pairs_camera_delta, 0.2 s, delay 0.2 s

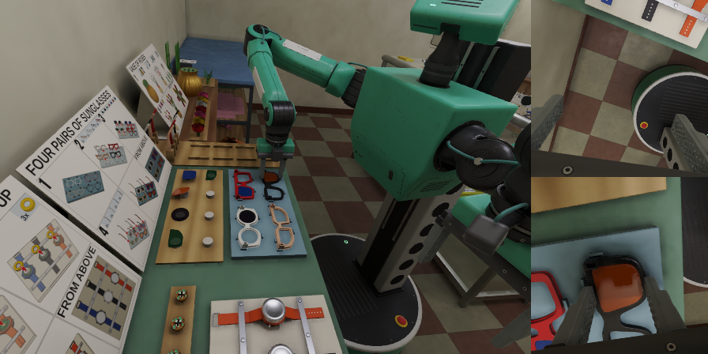R 19 -10 910, -11 81 57, 98 0 18, 50. L 257 150 365, -11 82 57, -30 -57 76, 110. Base. Camera 524, 11 -82 -57

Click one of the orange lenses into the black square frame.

R: position x=+0 y=-2 z=-2 grip=-40 | L: position x=+0 y=+0 z=+0 rotation rx=-0.1 ry=+0.0 rz=+0.0
